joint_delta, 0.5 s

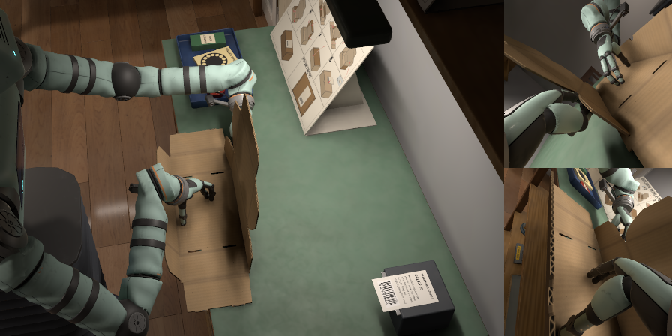R joints 46 24 -49 115 52 -99 56, 448 5 814, 11 -9 -99, 73 68 2, 79, tips 13 -7 104, 18 85 105, 3 85 105. L joints 56 27 -14 47 134 -107 -55, 579 135 825, -4 -49 -87, 7 87 -50, 0, tips 27 -65 80, 23 -89 103, 5 -34 54. Torso joints 205. Base. Camera 399 -1007 2095, 12 65 -75, 98 -19 -1

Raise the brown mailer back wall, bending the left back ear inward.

R518457420492391385532499t500503501i500498500m501503501 L409525503661497529551500t500500499i502493497m500500500 B500500500
